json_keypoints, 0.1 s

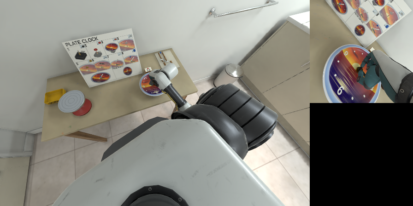R 404 -286 896, 0 0 -100, 100 7 0, 4, tips 16 33 107, 18 58 108, 7 45 63, -10 43 56, -22 41 51. Base. Head -35 65. Camera 41 -38 1505, 34 -24 -91, -57 -82 0
{"arm": {"points": [403.4, -286.5, 1016.1, 391.9, -286.8, 896.1, 415.8, -285.2, 896.2], "thumb": [16.4, 32.6, 106.9], "index": [18.4, 58.2, 107.9], "middle": [6.7, 44.9, 62.9], "ring": [-10.3, 43.2, 56.0], "little": [-21.8, 41.5, 51.1]}, "base": [0.0, 0.0, 0.000], "head": [-0.610, 1.133]}

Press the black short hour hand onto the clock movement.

{"arm": {"points": [403.5, -285.7, 1014.0, 393.1, -286.6, 894.0, 413.4, -285.3, 894.0], "thumb": [17.9, 42.5, 101.9], "index": [20.6, 46.2, 100.8], "middle": [6.7, 45.0, 63.5], "ring": [-10.4, 43.4, 55.7], "little": [-21.5, 41.2, 51.6]}, "base": [-0.1, 0.2, 0.000], "head": [-0.607, 1.131]}
